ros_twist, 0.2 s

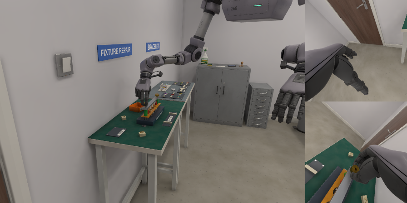R 480 -297 129, 0 0 -100, 77 64 0, 21, tips 15 30 124, 22 65 125, 5 66 125, -11 40 62, -27 38 57. L 381 348 240, 0 0 -100, -100 0 0, 96, tips 15 12 123, 26 -105 124, 5 -106 125, -16 -106 122, -40 -102 103. Base. Camera 1115 560 476, -59 -75 -30, -78 62 1

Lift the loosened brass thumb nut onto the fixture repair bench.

right_twist: {linear: {x: 0.001, y: -0.002, z: 0.004}, angular: {x: 0.00, y: 0.00, z: 0.00}}
right_gripper: {position: 0.005}
right_thumb: {thumb_x: 0.000, thumb_y: 0.005, thumb_z: -0.001}
right_index: {index_x: 0.000, index_y: 0.000, index_z: 0.000}
right_middle: {middle_x: 0.000, middle_y: -0.005, middle_z: 0.000}
right_ring: {ring_x: 0.000, ring_y: 0.000, ring_z: -0.007}
right_little: {little_x: 0.000, little_y: 0.000, little_z: -0.006}
left_twist: {linear: {x: 0.000, y: 0.000, z: 0.000}, angular: {x: 0.00, y: 0.00, z: 0.00}}
left_gripper: {position: 0.096}
left_thumb: {thumb_x: 0.000, thumb_y: 0.000, thumb_z: 0.000}
left_index: {index_x: 0.000, index_y: 0.000, index_z: 0.000}
left_middle: {middle_x: 0.000, middle_y: 0.000, middle_z: 0.000}
left_ring: {ring_x: 0.000, ring_y: 0.000, ring_z: 0.000}
left_little: {little_x: 0.000, little_y: 0.000, little_z: 0.000}
cmd_vel: {linear: {x: 0.000, y: 0.000}, angular: {z: 0.00}}
